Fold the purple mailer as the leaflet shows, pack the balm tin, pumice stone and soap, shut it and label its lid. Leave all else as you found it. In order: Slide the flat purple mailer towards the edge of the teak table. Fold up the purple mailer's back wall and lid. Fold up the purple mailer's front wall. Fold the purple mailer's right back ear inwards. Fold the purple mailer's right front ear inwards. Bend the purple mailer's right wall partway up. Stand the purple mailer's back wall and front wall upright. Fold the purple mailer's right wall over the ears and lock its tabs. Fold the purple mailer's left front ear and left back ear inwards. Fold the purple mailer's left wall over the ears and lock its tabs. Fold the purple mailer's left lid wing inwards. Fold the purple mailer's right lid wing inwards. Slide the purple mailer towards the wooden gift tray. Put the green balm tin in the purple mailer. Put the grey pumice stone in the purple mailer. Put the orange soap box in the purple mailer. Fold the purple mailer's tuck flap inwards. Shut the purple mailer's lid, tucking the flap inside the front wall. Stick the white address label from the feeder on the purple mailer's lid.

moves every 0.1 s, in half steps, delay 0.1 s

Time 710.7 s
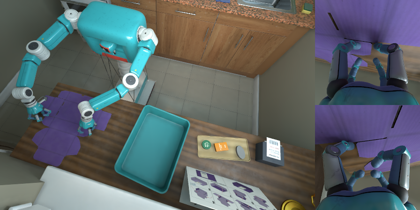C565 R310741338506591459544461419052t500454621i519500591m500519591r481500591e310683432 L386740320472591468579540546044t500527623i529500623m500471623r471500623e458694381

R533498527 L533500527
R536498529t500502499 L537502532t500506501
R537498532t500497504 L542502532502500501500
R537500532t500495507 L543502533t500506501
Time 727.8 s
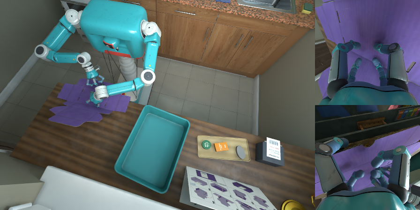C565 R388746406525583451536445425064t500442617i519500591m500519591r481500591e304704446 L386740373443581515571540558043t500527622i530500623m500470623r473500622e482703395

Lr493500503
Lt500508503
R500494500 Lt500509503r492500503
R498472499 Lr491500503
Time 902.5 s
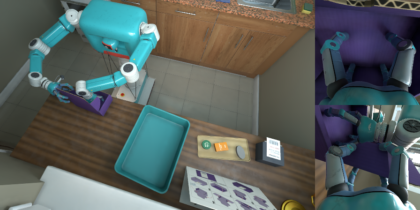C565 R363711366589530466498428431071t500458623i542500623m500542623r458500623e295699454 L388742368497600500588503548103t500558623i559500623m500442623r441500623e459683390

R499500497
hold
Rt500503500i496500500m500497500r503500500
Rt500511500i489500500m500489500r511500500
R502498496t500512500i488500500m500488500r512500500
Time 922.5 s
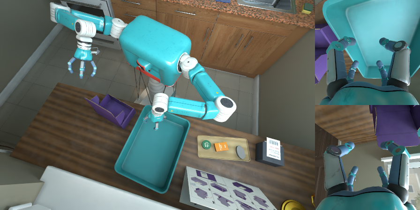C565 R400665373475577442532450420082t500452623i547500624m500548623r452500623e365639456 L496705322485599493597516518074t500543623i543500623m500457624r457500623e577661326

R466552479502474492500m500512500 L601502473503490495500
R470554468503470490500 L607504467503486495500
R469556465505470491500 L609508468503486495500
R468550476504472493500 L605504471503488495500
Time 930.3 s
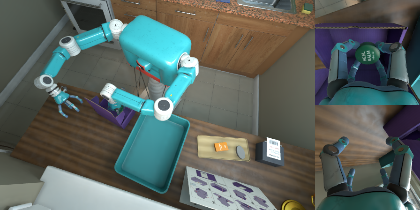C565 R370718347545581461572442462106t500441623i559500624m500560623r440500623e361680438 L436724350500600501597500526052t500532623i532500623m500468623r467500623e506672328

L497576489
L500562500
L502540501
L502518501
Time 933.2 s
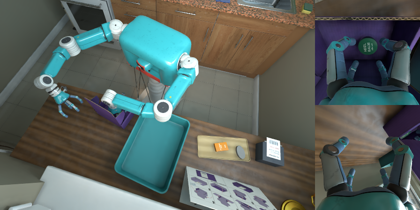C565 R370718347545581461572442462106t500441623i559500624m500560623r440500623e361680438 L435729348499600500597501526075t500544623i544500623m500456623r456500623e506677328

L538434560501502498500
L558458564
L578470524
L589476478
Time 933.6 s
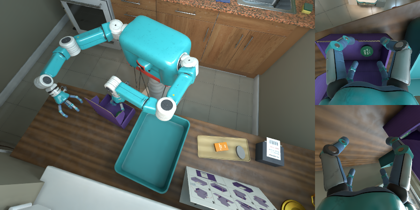C565 R370718347545580461572442462106t500441623i559500624m500560623r440500623e361680438 L445717359500600500597500524077t500545623i545500623m500455623r455500623e508669327

L595478452
L597478448
L597478448498498499500e608484477
L598480451
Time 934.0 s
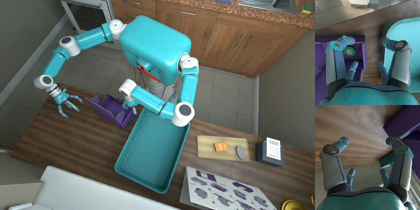C565 R370718347545580461572442462106t500441623i559500624m500560623r440500623e361680438 L465712349500600500597500525077t500545623i545500623m500455623r455500623e528668320

L597484453500496500500
L600490455501492498500
L603494458501490498500
L604496461500488500500
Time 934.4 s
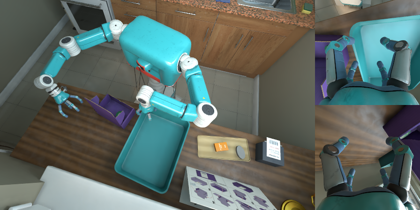C565 R370718347545581461572442462106t500441623i559500624m500560623r440500623e361680438 L489710338500600500595500530077t500545623i545500623m500455623r455500623e559665319

L603498463498488499500
L604498464499488497500
L603496463501486498500
L603496463500486500500
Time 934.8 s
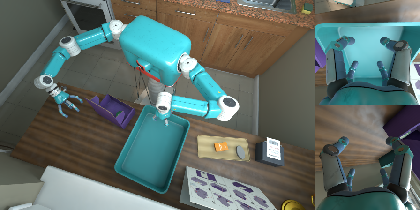C565 R370718347545581461572442462106t500441623i559500624m500560623r440500623e361680438 L509710330500600500593500538077t500545623i545500623m500455623r455500623e578663326

L605496462500488500500
L604496461500488500500
L603498463500486500500
L603498463498486499500
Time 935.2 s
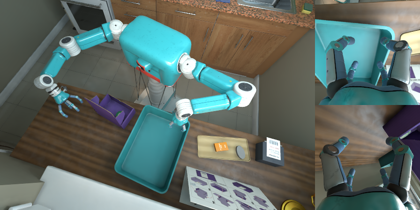C565 R370718347545581461572442462106t500441623i559500624m500560623r440500623e361680438 L531710322500600500589500546077t500545623i545500623m500455623r455500623e599657342

L604498464498488499500
L605496462500488500500
L604496461501488498500
L603498463501486498500e519486545
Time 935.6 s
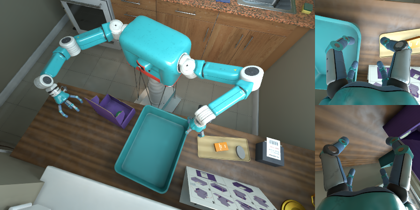C565 R370718347545581461572442462106t500441623i559500624m500560623r440500623e361680438 L556710312500600500583500556077t500545623i545500623m500455623r455500623e609648361

L603498463498486499500e517492536
L604496461498488499500
L604498461500488500500
L604498461500486500500
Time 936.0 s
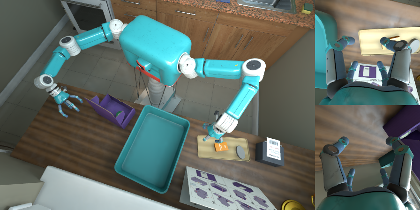C565 R370718347545581461572442462106t500441623i559500624m500560623r440500623e361680438 L575710305500600500578500562077t500545623i545500623m500455623r455500623e612647367

L603498463498486499500
L603498463498488499500
L604498461501488498500
L603498463501488498500
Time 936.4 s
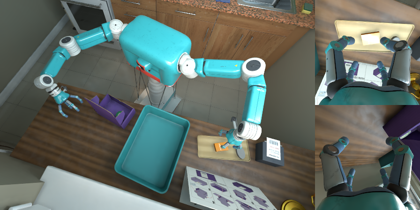C565 R370718347545581461572442462106t500441623i559500624m500560623r440500623e361680438 L600710295500600500571500571077t500545623i545500623m500455623r455500623e611647366

L603500463500488500500
L600506464498488499500
L583536470498488499500
L560568478498492499500
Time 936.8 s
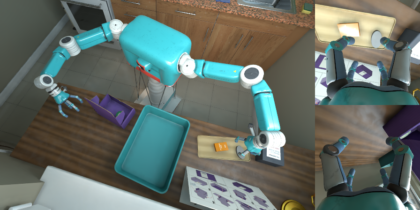C565 R370718347545581461572442462106t500441623i559500624m500560623r440500623e361680438 L619712288499600500565500576077t500545623i545500623m500455623r454500623e610650361

L534590489
L513594498500498500500
L502560501
L502520501
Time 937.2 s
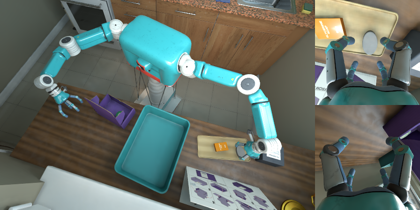C565 R370718347545581461572442462106t500441623i559500624m500560623r440500623e361680438 L625731286499600500563500578077t500545623i545500623m500455623r454500623e608656353

hold
hold
L504520500498498499500
L509544500
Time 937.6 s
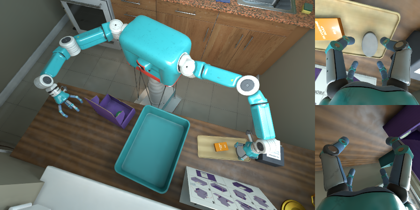C565 R370718347545581461572442462106t500441623i559500624m500560623r440500623e361680438 L625732286499600500563501578077t500545623i545500623m500455623r454500623e608656353

L507548499
L504536500
L502518501
L501504503
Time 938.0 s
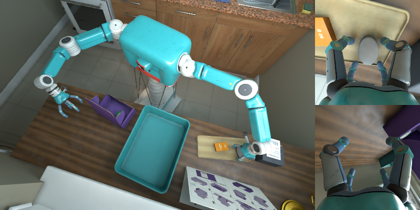C565 R370718347545581461572442462106t500441623i559500624m500560623r440500623e361680438 L626741286499600499562501578077t500545623i545500623m500455623r454500623e607660350

hold
hold
Lt500496500i496500500m500504500r504500500
Lt500495500i495500500m500505500r505500500
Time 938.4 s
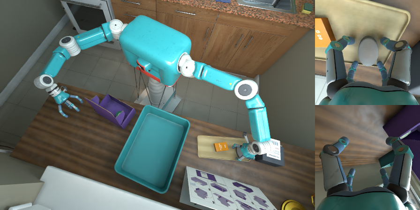C565 R370718347545581461572442462106t500441623i559500624m500560623r440500623e361680438 L626742286500600499562501578076t500545623i545500623m500455623r455500623e607660350

Lt500495500r505500500
Lt500495500i495500500m500505500r505500500
Lt500495500i495500500m500505500r505500500
Lt500495500i495500500m500505500r505500500
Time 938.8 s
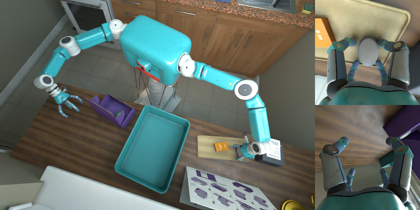C565 R370718347545581461572442462106t500441623i559500624m500560623r440500623e361680438 L626742286500600499562501578066t500539623i540500623m500460623r460500623e607660350

Lt500495500i495500500m500505500r505500500
Lt500495500i495500500m500505500r505500500
Lt500495500i494500500m500506500r505500500
Lt500499500i498500500m500502500r501500500
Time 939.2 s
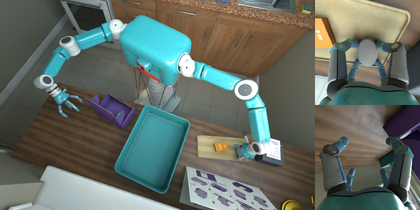C565 R370718347545581461572442462106t500441623i559500624m500560623r440500623e361680438 L626742286500600499562501578057t500534623i535500624m500465624r465500623e607660350

Lt500495499i492500498m500508498r508500498
Lt500490497i486500495m500515495r514500496
Lt500487496i482500494m500519494r518500494
Lm500517495
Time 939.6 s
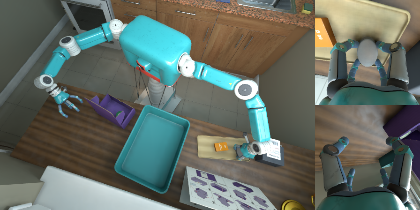C565 R370718347545581461572442462106t500441623i559500624m500560623r440500623e361680438 L626742286500600499562501578054t500533623i533500623m500466623r466500623e607660350

Lm500517495r517500495
hold
hold
L500452500
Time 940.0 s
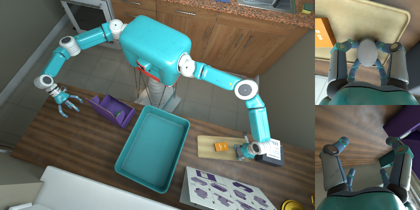C565 R370718347545581461572442462106t500441623i559500624m500560623r440500623e361680438 L626742286500600499562501578053t500533623i533500623m500466623r466500623e607660350

L500406500
L501384503
L495388504
L474402511500502500500
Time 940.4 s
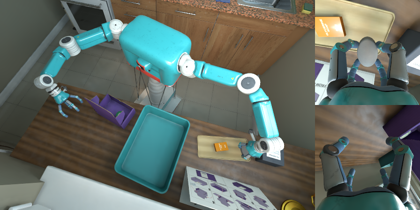C565 R370718347545581461572442462106t500441623i559500624m500560623r440500623e361680438 L626720286500600499562501578053t500533623i533500623m500466623r466500623e609654356

L447422521500506500500
L423452533500510500500e515480543
L405482537500512500500
L397496537500514500500
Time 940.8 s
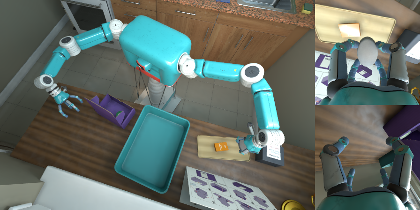C565 R370718347545581461572442462106t500441623i559500624m500560623r440500623e361680438 L613709291500600499566501575053t500533623i533500623m500466623r466500623e611649362

L398498540502514501500
L397498542501514503500
L398498540501512503500
L398498540500512500500
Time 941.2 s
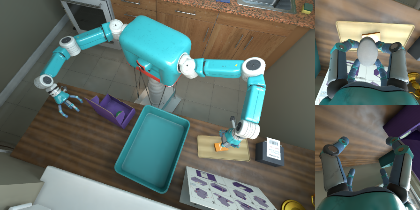C565 R370718347545581461572442462106t500441623i559500624m500560623r440500623e361680438 L588709300500600499574501567053t500533623i533500623m500466623r466500623e612646369

L398498540500512500500
L398498540501514503500
L398498540501514503500
L396498539502512501500
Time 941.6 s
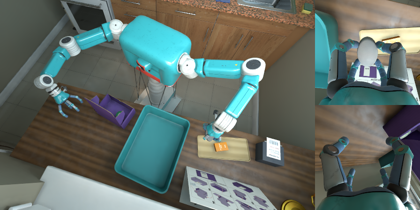C565 R370718347545581461572442462106t500441623i559500624m500560623r440500623e361680438 L569709308500600499580501561053t500533623i533500623m500466623r466500623e611646367

L399498538500512500500
L399498538500514500500
L398498540500514500500
L398498540501512503500
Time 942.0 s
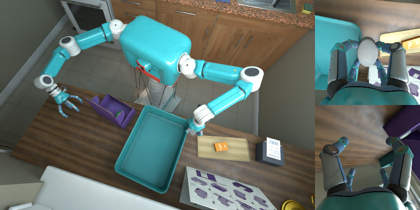C565 R370718347545581461572442462106t500441623i559500624m500560623r440500623e361680438 L547710316501600499585500553053t500533623i533500623m500466623r466500623e608650358

L399498538501512503500
L399498538500512500500e440532419
L398498540500514500500
L396496539502514501500
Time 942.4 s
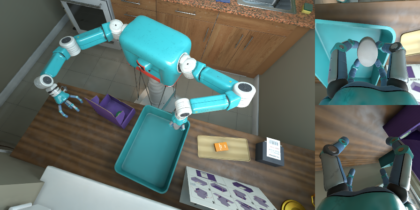C565 R370718347545581461572442462106t500441623i559500624m500560623r440500623e361680438 L525710324500600499590500544053t500533623i533500623m500466623r466500623e598657341

L398498540501512503500
L398498540499512502500
L398498540500512500500
L398498540500512500500
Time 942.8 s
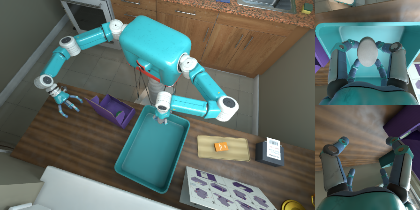C565 R370718347545581461572442462106t500441623i559500624m500560623r440500623e361680438 L502710333500600499593500536053t500533623i533500623m500466623r466500623e577663325

L398498540500512500500
L399500543501512503500e382504483
L400502545501510503500
L404504550
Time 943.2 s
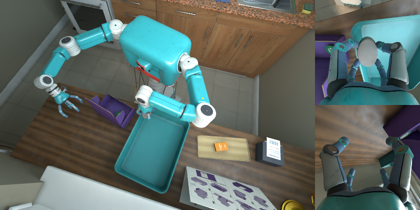C565 R370718347545581461572442462106t500441623i559500624m500560623r440500623e361680438 L480710341500600500596500527053t500533623i533500623m500466623r466500623e552666318

L406508551500504500500
L407510554
L406512555
L407512556
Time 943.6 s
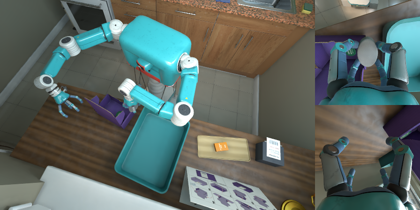C565 R370718347545581461572442462106t500441623i559500624m500560623r440500623e361680438 L459713352500600500597500525053t500533623i533500623m500466623r466500623e527667320

L407512556
L407514554
L409514546
L413518509e431504547
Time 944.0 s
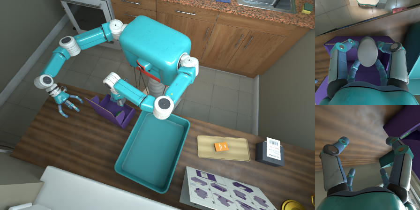C565 R370718347545581461572442462106t500441623i559500624m500560623r440500623e361680438 L437717365500600500597500525053t500533623i533500623m500466623r466500623e501670332

L420524472
L437542449
L457562449
L479576468
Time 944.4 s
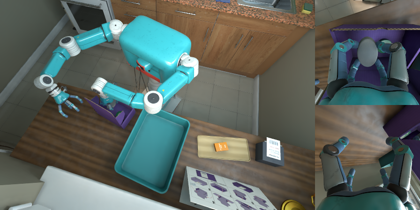C565 R370718347545581461572442462106t500441623i559500624m500560623r440500623e361680438 L422726357500600501597500525053t500533623i533500623m500466623r466500623e492674338

L493580487
L498564499
L502542501
L503518504t500488496i484501495m499517495r516501495
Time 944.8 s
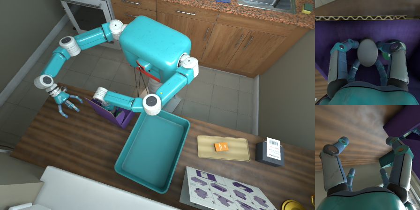C565 R370718347545581461572442462106t500441623i559500624m500560623r440500623e361680438 L421739355500600501597500525053t500533623i533500623m500466623r466500623e492681339

Li484501495m499517495r516501495
Li484501495m499517495r516501495
Li484501495m499517494r516501495
L500498500t500491498i488501497m499513497r513501497
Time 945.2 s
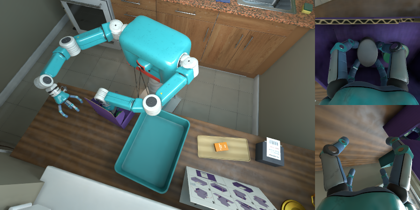C565 R370718347545581461572442462106t500441623i559500624m500560623r440500623e361680438 L421741355500600500597500525053t500533623i533500623m500466623r466500623e492683339

Lt500497499i496500499m500504499r504500499
Lt500501500i501500500m500499500r499500500
L502496501t500502500i502500500m500498500r498500500
Lt500503500i503500500m500497500r497500500
